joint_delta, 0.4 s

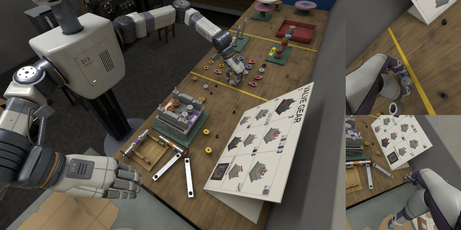R joints 77 53 -38 94 86 -94 -4, 563 -285 252, 0 0 -100, 76 65 0, 96, tips 15 -12 123, 21 106 124, 4 106 125, -13 107 122, -28 104 102. L joints 81 76 -88 96 71 -49 26, 579 447 23, 0 0 -100, -100 0 0, 21, tips 15 -29 125, 24 -64 126, 7 -65 126, -10 -40 66, -21 -39 59. Torso joints 622. Camera 766 -271 657, -40 44 -80, 80 60 -6

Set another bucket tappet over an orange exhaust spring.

R497502500502500502500500t500500500i500500500r500500500l500500500 L529505521551492440536484t501490497i499505498m499504498r500500495l501500496 T501
